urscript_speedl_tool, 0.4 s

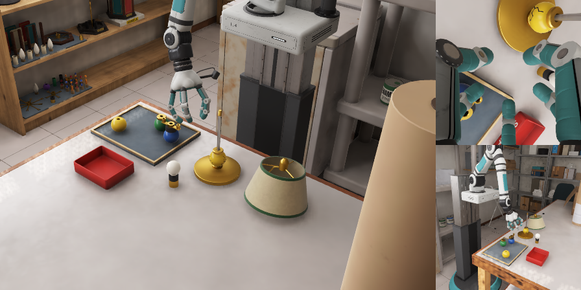R -48 869 1418, 21 88 -43, -73 -15 -67, 64, tips 0 -40 146, 38 -12 146, 24 32 147, -23 33 147, -38 -12 147. Base. Camera 1005, 2 57 82, 100 -4 0

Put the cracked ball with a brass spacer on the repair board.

speedl(in_tool([0.165, 0.005, 0.133, 0.08, 0.02, -0.14]), a=5)
rq_move(151)
set_thumb([0.000, 0.000, 0.000])
set_index([0.000, 0.000, 0.000])
set_middle([0.000, 0.000, 0.000])
set_ring([0.000, 0.000, 0.000])
set_little([0.000, 0.000, 0.000])
set_base([0.000, 0.000, 0.000])
